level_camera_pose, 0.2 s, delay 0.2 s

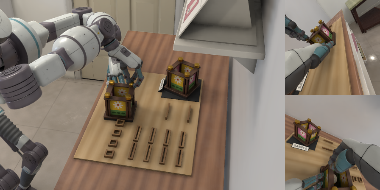R -44 970 1317, 3 100 1, 89 -2 -46, 0, tips 18 47 153, 31 54 151, 10 80 158. L -103 1111 1451, 18 98 -3, -19 6 98, 35, tips 73 -128 92, 37 -177 119, 6 -190 125. Base. Camera 1114, 0 62 78, 100 0 0
R489742579503600501589498454000t500500500i500500500m500500500 L474778613518598497481506598035t500500500i500500500m500500500 B500500500

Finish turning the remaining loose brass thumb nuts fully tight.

R490744578503600500588498453000t501503499i501500500m499497499 L474780613517598503482501598021i503505505m503508508
